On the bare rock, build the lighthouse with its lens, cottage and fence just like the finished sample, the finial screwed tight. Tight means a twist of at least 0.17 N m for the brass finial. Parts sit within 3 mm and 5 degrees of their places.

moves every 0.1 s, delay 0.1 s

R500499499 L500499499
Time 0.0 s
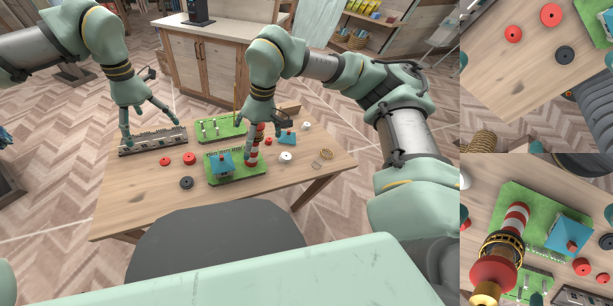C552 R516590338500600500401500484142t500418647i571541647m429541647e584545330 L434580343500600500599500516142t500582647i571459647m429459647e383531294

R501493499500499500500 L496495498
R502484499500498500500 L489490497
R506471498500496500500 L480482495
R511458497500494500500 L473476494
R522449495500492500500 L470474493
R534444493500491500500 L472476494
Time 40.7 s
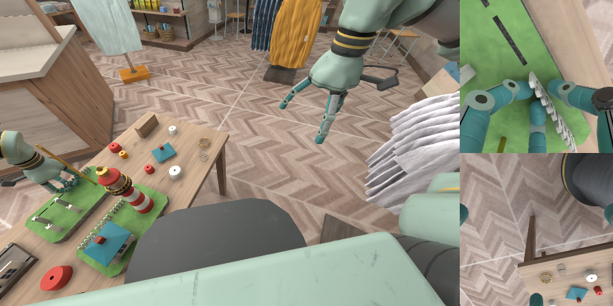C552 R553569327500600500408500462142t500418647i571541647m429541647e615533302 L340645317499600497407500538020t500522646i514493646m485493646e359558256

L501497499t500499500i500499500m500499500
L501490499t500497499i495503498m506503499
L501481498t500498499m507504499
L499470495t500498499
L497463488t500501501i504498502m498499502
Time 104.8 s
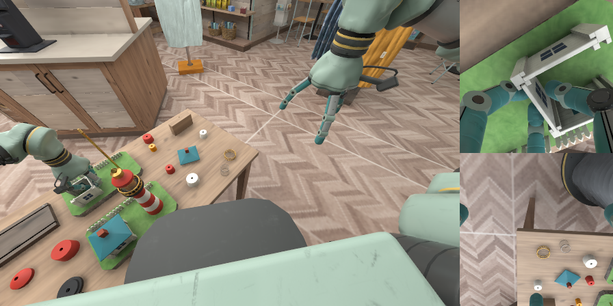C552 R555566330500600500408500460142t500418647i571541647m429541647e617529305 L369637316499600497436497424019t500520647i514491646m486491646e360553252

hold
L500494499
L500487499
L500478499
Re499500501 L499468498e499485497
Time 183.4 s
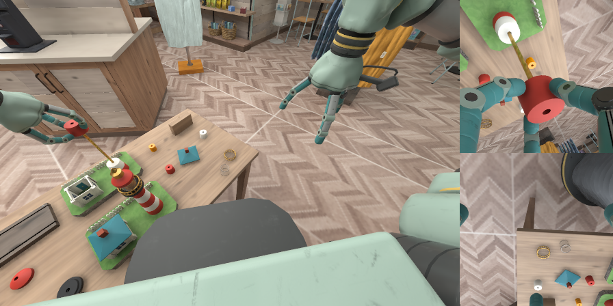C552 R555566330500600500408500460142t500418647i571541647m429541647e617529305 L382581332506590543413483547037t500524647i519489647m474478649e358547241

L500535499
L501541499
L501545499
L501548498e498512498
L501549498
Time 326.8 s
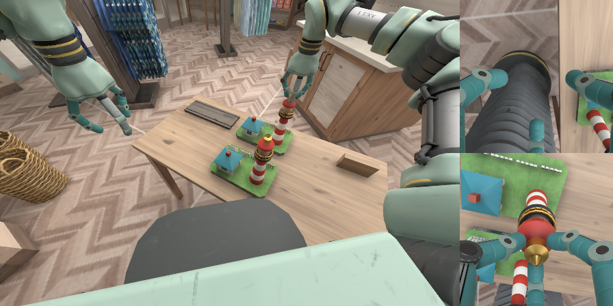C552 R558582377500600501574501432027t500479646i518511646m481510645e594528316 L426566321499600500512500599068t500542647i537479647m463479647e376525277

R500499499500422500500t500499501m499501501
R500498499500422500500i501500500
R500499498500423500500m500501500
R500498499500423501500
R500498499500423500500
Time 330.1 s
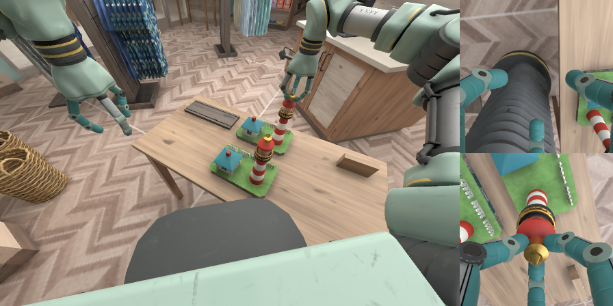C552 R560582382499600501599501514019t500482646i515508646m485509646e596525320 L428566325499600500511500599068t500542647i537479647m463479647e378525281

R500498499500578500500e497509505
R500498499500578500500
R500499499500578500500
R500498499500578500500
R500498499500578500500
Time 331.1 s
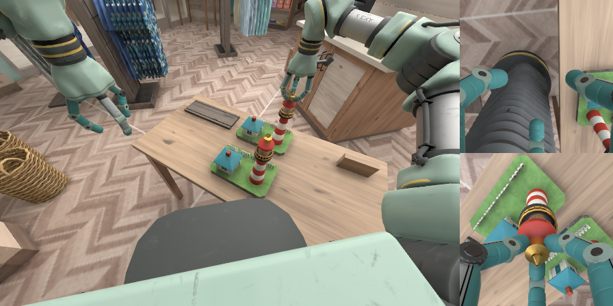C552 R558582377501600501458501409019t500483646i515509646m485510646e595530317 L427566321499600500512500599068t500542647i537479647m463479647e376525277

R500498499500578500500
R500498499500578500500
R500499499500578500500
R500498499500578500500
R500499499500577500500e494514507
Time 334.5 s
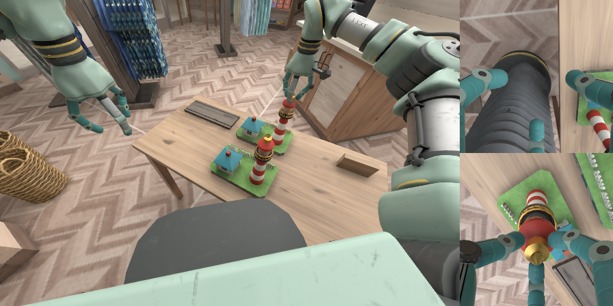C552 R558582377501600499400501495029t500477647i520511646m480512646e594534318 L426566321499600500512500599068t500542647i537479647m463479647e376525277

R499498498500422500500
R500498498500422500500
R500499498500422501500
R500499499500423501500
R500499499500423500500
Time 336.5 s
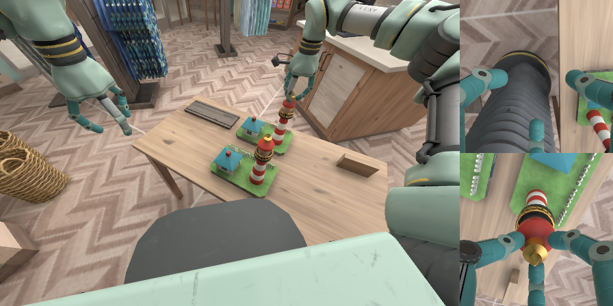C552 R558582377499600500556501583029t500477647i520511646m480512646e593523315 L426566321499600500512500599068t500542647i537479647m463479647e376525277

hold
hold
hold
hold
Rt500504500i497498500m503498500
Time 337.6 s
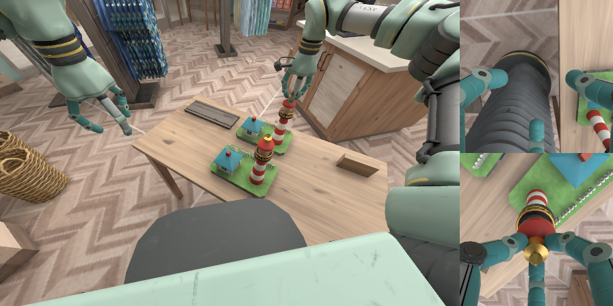C552 R560582382499600499530501596021t500481647i515509647m484510647e595523320 L428566325499600500511500599068t500542647i537479647m463479647e378525280

Rt500511495i489494494m511493494
R500499499500503500500
R500498499500522500500
R500498499500545500500
R500498499500563500500
R500498498500573500500
R500498498500576500500t500510496i490493494m511493494e502510502
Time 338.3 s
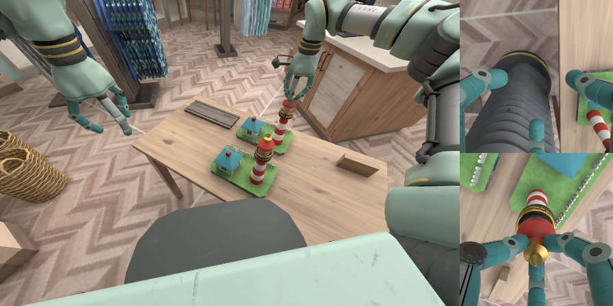C552 R558582377499600499552501585019t500482646i514509646m485509646e593523316 L426566321499600500512500599068t500542647i537479647m463479647e376525277

R500498498501577500500t500511495i488492493m512492493
R500498499501578500500t500513494i487491492m514491492
R500498499501578500500i486491492m514490492
R500498499500578500500
R500498499500578500500
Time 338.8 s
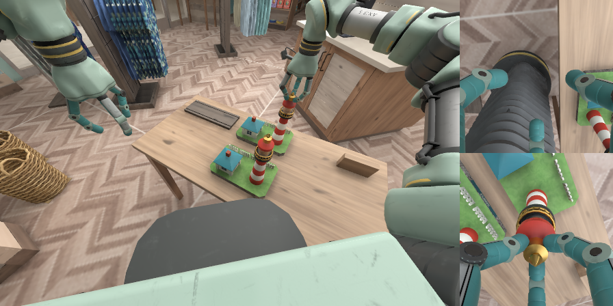C552 R558582377499600501600501493019t500483646i514508646m485509646e594526316 L426566321499600500512500599068t500542647i537479647m463479647e375525277

R499498499500578500500
R499498499500578500500
R499498499500578500500
R500498499500578500500
R500498499500578500500
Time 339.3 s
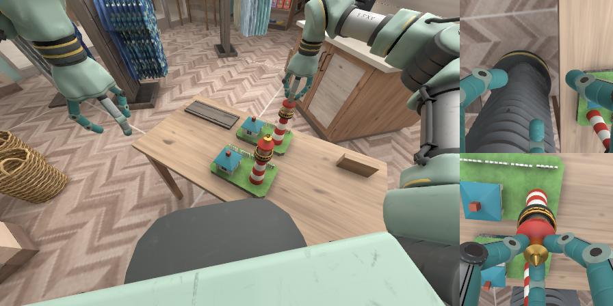C552 R558582377500600501546501411018t500483646i514509646m485510646e595529316 L426566321499600500512500599068t500542647i537479647m463479647e375525277

R500498499500578500500
R500498499500578499500
R500498499500578499500i486489491m514489491
R500498500500578499500
R500498500500578500500
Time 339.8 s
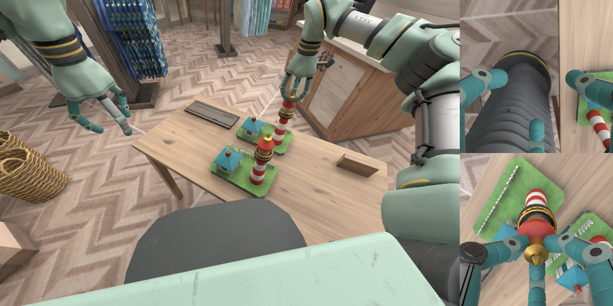C552 R558582377501600500458501409018t500483646i514509646m485510646e594531317 L426566321499600500512500599068t500542647i537479647m463479647e376525277

R500498500501578500500
R500498499501578500500
R500498499500578500500
R500498499500578500500
R500498499500578500500i485491491m513489492
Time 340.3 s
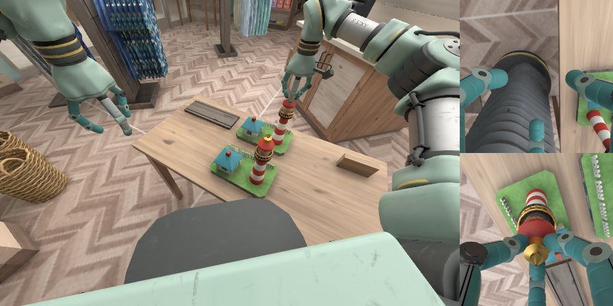C552 R558582377501600499401501489018t500483646i515508646m485510646e594535318 L427566321499600500512500599068t500542647i537479647m463479647e376525277

R500498499500577500500
R501498499500577500500e496514504
R501498499500574500500
R500498499500555500500
R500498499500533500500
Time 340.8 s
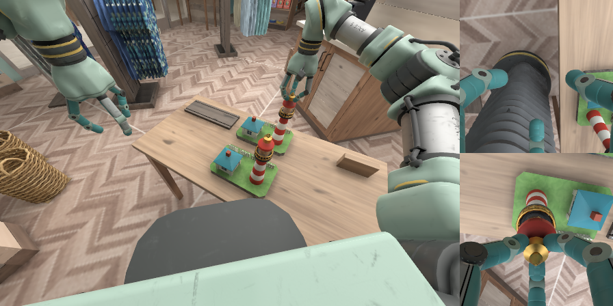C552 R558582377500600498446501584018t500483646i515508646m485509646e594539319 L426566321499600500512500599068t500542647i537479647m463479647e376525277

hold
Rm512489492
Rt500511495i488492493m510490494
Rt500509496i490494494m507492495
Rt500507497i492495496m506494497
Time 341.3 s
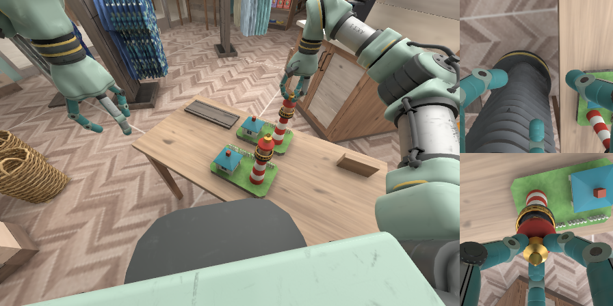C552 R558582377499600498472501596019t500482646i515508646m485509646e594540319 L426566321499600500512500599068t500542647i537479647m463479647e376525277

Rt500503499i497498499m502498499
Rt500499500i501500500m500501500
Rt500498500i502501500m499501500
Rt500497500i503502500m498502500
Rm497501500
Rm498501500
Rt500499500i502501500
R500499498500497500500m499500500
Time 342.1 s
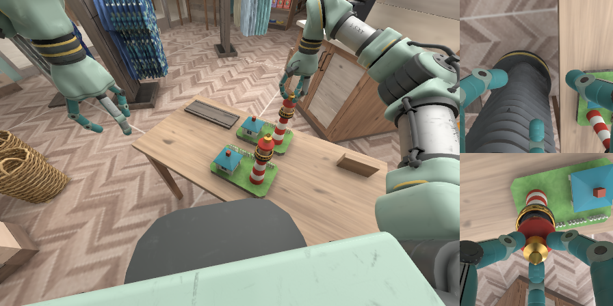C552 R558582377499600498472501596027t500478647i518510647m482511646e594540319 L426566321499600500512500599068t500542647i537479647m463479647e376525277

R500499498500478500500i501501500
R500499498500456500500
R500498499500437500500m499501500
R500498499500427500500
R500498499500424500500
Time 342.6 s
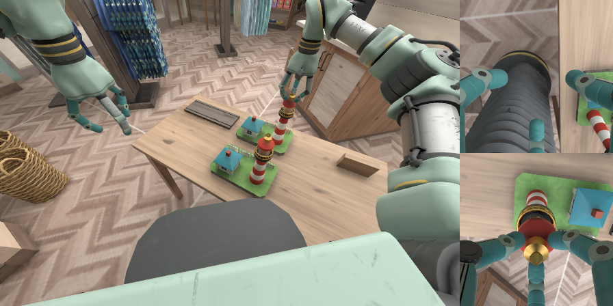C552 R558582377500600498434501575029t500478647i519511647m481511646e594538319 L426566321499600500512500599068t500542647i537479647m463479647e376525277

R500499498501423500500
R500499498501423500500
R500499498500422500500
R500499499500422500500
R500498499500422500500
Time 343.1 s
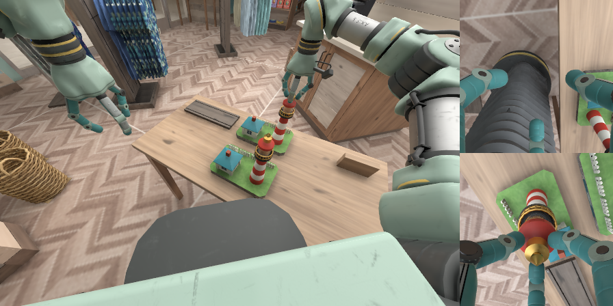C552 R558582377501600499401501484029t500478647i519511647m480512646e594534318 L427566321499600500512500599068t500542647i537479647m463479647e376525277

R500499499500422500500
R500498498500422500500
R500499498500423500500
R500498498500423500500
R500498499500423500500
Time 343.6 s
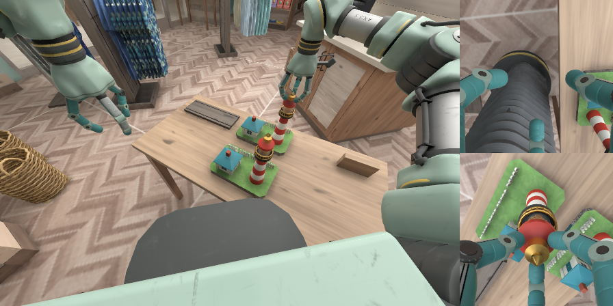C552 R558582377501600500453501412029t500478647i519511647m480512646e594530317 L426566321499600500512500599068t500542647i537479647m463479647e376525277

R500498498500422500500
R500498499500422500500
R500499498500422500500
R500499499500422501500
R500499499500422501500
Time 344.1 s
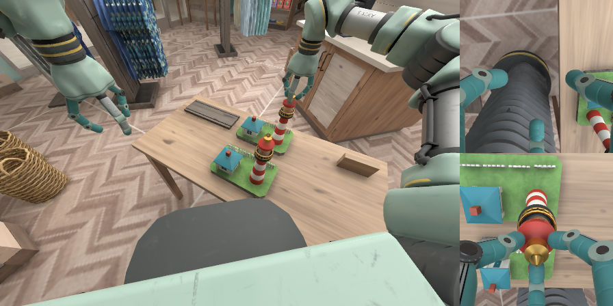C552 R558582377500600501558501419029t500478647i519511647m480512646e594527316 L426566321499600500512500599068t500542647i537479647m463479647e376525277

R500498499500422501500
R500499498500423500500
R500498499501423500500
R500498498500423500500
R500498499500422500500
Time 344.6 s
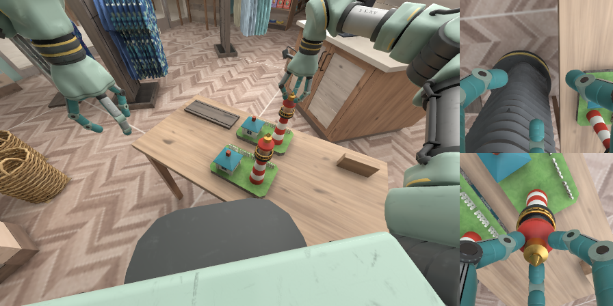C552 R558582377499600501600501496029t500478647i519511647m480512646e594525315 L426566321499600500512500599068t500542647i537479647m463479647e376525277

R500499499500422500500
R500499499500422500500
R500499498500426500500
R500498498500445500500
R500498498500467500500
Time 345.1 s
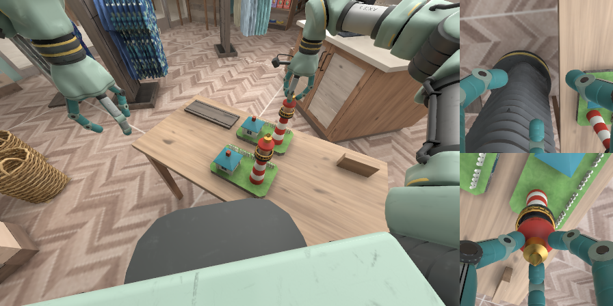C552 R558582377499600499548501588029t500478647i519511647m480512646e593523315 L426566321499600500512500599068t500542647i537479647m463479647e376525277

R500499499
hold
hold
hold
Rt500505499i497498500m503498500
Rt500506499i496498500
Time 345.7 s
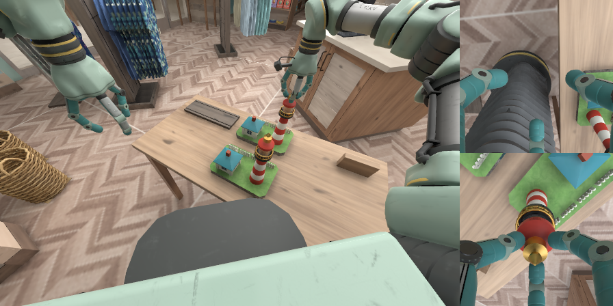C552 R558582377499600499530501595029t500478647i519511647m480512646e592523315 L426566321499600500512500599068t500542647i537479647m463479647e376525277

Rt500505500i496498500m503498500
Rt500499500i496498500m504498500
Rt500499500i499500500m504498500
Rm504498500
Rt500504499i496497498m503498499
Rt500509496i489494494m508495495
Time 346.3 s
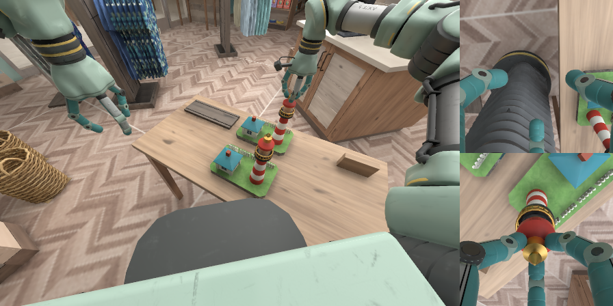C552 R558582377499600499530501595021t500481647i516509647m485509647e592523315 L427566321499600500512500599068t500542647i537479647m463479647e376525277

Rt500514494i484490491m514492491
Rt500512494i486491492m513493492
R500498498500503500500t500509496i489493495m510494495
R500498498500522500500i490493495m509494495
R500498498500544500500
R500498498500563500500i489493494
R500498498501573500500
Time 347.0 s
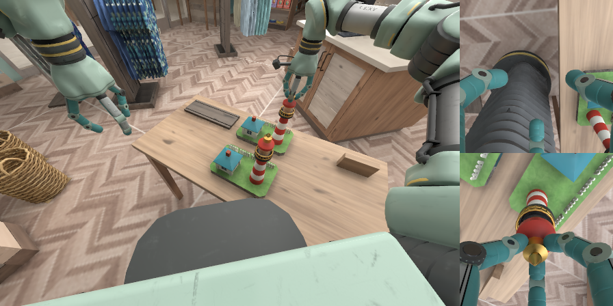C552 R558582377499600499545501589019t500482646i515509646m486509646e593523315 L427566321499600500512500599068t500542647i537479647m463479647e376525277

R499498498501576500500
R499498498501578500500t500510496i487492493m510492494
R499498499500578500500t500512495i486491492m512491493e500510503
R499498499500578500500t500513494i484490491m514490492
R499498499500578500500
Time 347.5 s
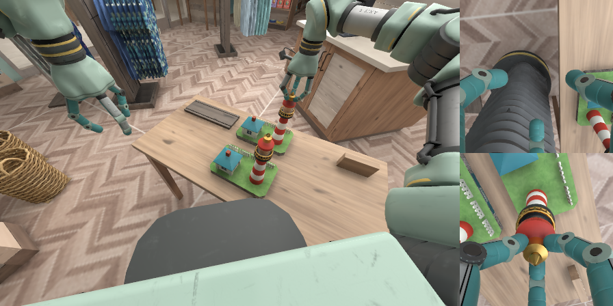C552 R558582377499600501600501503018t500482646i514509646m486509646e594525315 L426566321499600500512500599068t500542647i537479647m463479647e376525277

R499498499500578500500
R499498499500578500500
R499498499500578500500
R499498499501578500500
R499498500501578499500 L500499499
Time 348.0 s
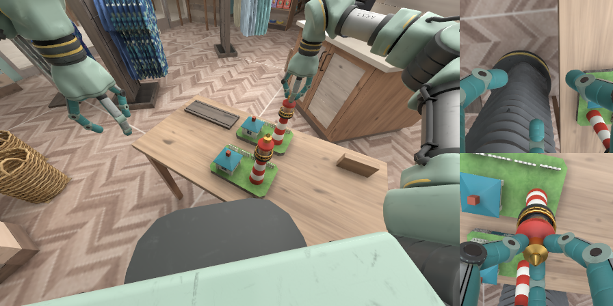C552 R558582377500600501555501416018t500483646i514509646m486509646e595528316 L426566321499600500512500599068t500542647i537479647m463479647e376525277

R500498500500578500500
R500498500500577500500
R500498500500577500500
R500498500500578499500
R500498500500578499500
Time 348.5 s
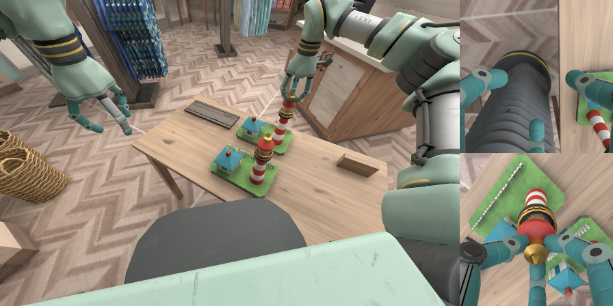C552 R559582381501600500458501409018t500483646i514509646m486510646e596530321 L429566325499600500511500599068t500542647i537479647m463479647e378525281

R500498500500578500500
R501498500501578500500m513489492
R501498499501578500500
R501498499500578499500
R501498499500578500500
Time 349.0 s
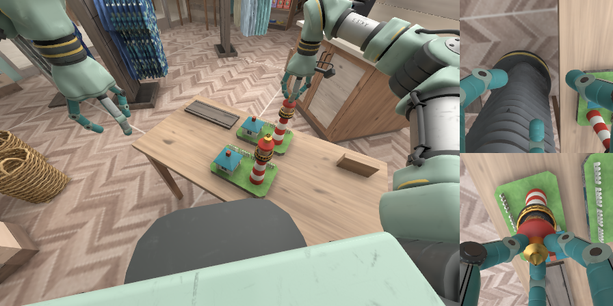C552 R558582377501600499401501488018t500483646i515509646m487509646e594533318 L427566321499600500512500599068t500542647i537479647m463479647e376525277

R501498499500578500500
R501498499500578500500
R501498499500578500500
R501498499500574500500e495515506
R500498499500555500500
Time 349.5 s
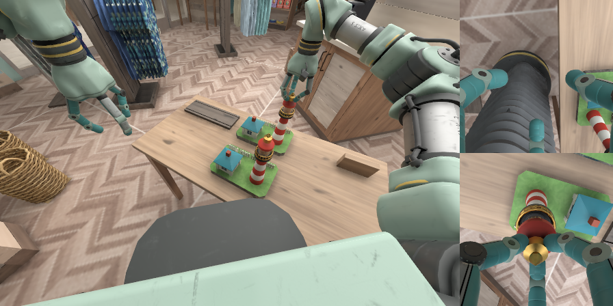C552 R558582377500600498438501578018t500482646i515509646m487509646e594537319 L427566321499600500512500599068t500542647i537479647m463479647e376525277

R500498498500533500500i483491491m512488492
R500498498
Rt500509496i488494494m507491495
Ri489494494
Rm508492495
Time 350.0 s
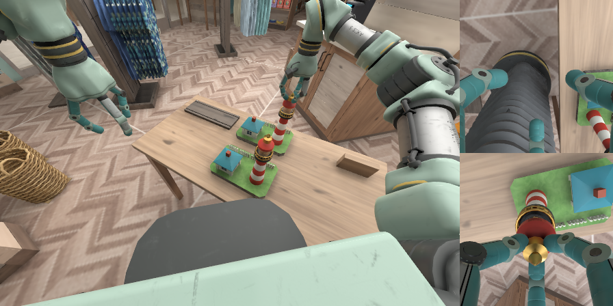C552 R558583377499600499472501596018t500482646i514509646m486508646e594541319 L427566321499600500512500599068t500542647i537479647m463479647e376525277

Rt500507497i492495496m506494496
Rt500502499i497498499m502498499
Rt500499500i501500500m499500500
Rt500498500i502501500m498501500
Rt500497500i503501500m497501500
Rt500497500
Rt500498500i502501500m498501500
Ri502501500
R500499499500497500500m499501500
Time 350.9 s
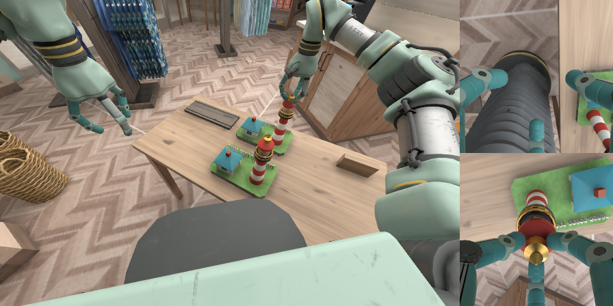C552 R558583377499600498472501596027t500478647i518511647m482510646e594541319 L427566321499600500512500599068t500542647i537479647m463479647e376525277

R500499499500478500500m499501500
R500499499500456500500i501500500m499501500
R500498499500437500500
R499498499501427500500t500499500
R499498498500424500500
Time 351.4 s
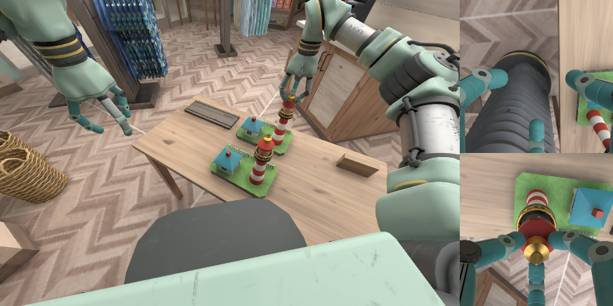C552 R558583377500600498434501575029t500478647i520512647m481511646e594539319 L427566321499600500512500599068t500542647i537479647m463479647e376525277

R499499498500423500500
R500498498500422500500
R500498498500422500500
R500498498500422500500
R500499498500423500500
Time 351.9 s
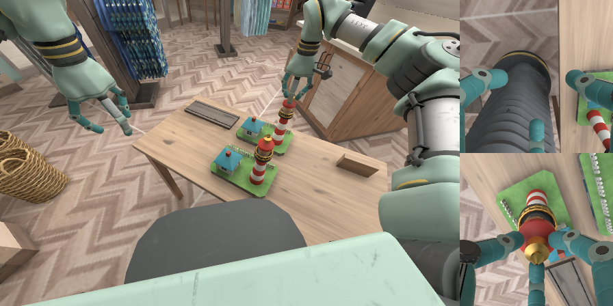C552 R558583377501600499401501484030t500477647i520512647m481512646e594534318 L427566321499600500512500599068t500542647i537479647m463479647e376525277

R500499499500422500500
R500499499500422500500
R500498499500422500500
R500498498500423500500
R500498498500423501500
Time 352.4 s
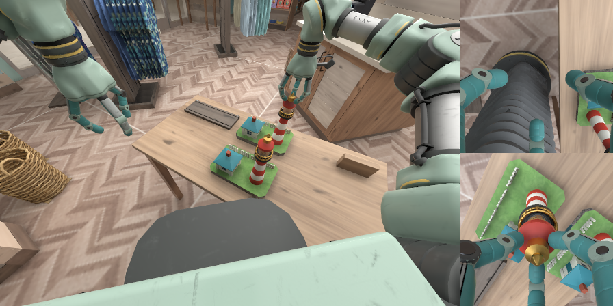C552 R558583377502600500462501408030t500477647i520512647m481512646e594531317 L427566321499600500512500599068t500542647i537479647m463479647e376525277

R500499498500423500500
R500499499500422500500
R500499499500422500500
R500498499500422500500
R500498499500422501500
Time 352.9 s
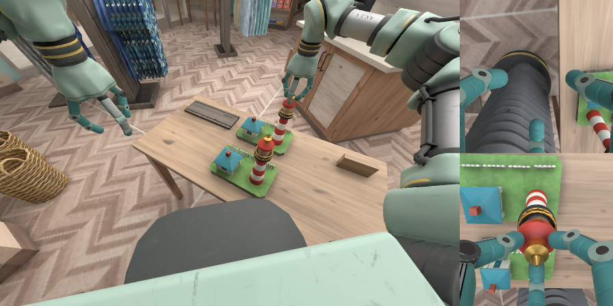C552 R558583377500600501558501419030t500477647i520512647m481512646e594528316 L427566321499600500512500599068t500542647i537479647m463479647e376525277

R500498498500422501500
R500498498500422500500
R500499498500422500500
R500499499500422500500
R500499499500423500500
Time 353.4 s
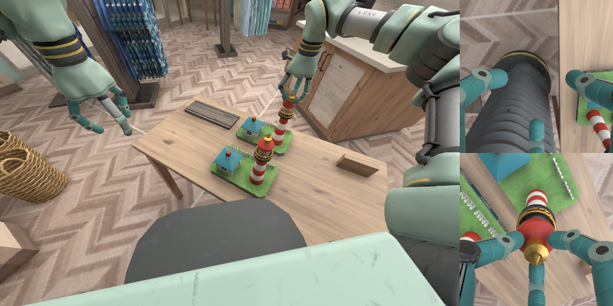C552 R558583377499600500600501507030t500477647i520512647m481512646e594526316 L427566321499600500512500599068t500542647i537479647m463479647e376525277

R500498499500423500500
R500499499500423500500
R500498499500426500500
R500499499500444501500
hold
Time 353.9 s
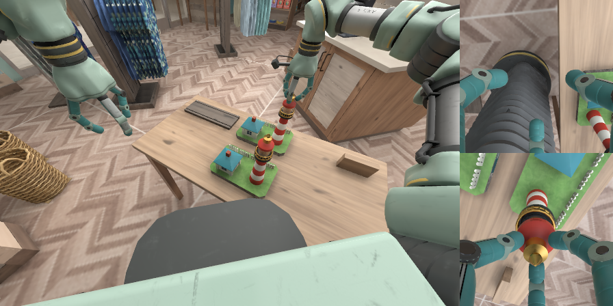C552 R558583377499600499548501588030t500477647i520512647m481512646e593524316 L427566321499600500512500599068t500542647i537479647m463479647e376525277

hold
R500499498500495500500
hold
hold
Rt500504500i496497500m503498500
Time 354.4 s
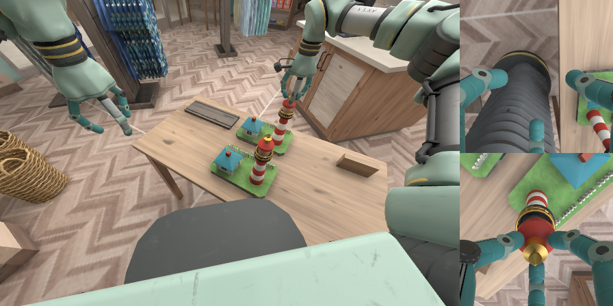C552 R558583377499600499530501596030t500477647i520512647m481512646e593523316 L427566321499600500512500599068t500542647i537479647m463479647e376525277

Rt500505500i495497500m504498500
Rt500505500m504498500
Rt500505500i495497499m504497500
Rt500499500i499499499m504497500
Rt500505497i492495496m506496497
Rt500516492i480489488m518489489
Rt500520490i475486484m522487485
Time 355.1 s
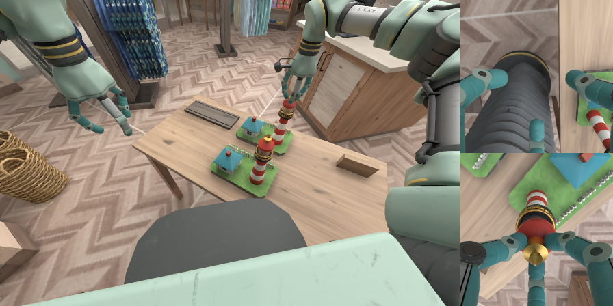C552 R558583377499600499530501596022t500480647i516509647m484509647e593523316 L427566321499600500512500599068t500542647i537479647m463479647e376525277

R500498498500504500500
R501498498500522500500i477488485
R501498499500544500500
R501498499500562500500
R500498498500571500500
